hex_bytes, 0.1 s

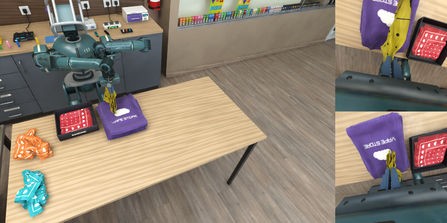R -299 830 956, -5 99 9, -91 -1 -42, 4. L -363 834 1097, 5 99 -10, -91 0 -42, 4. Base. Camera 1102, 4 72 70, 100 -6 0

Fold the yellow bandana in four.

800800800800800800FFF800800800800800800F167F278C800
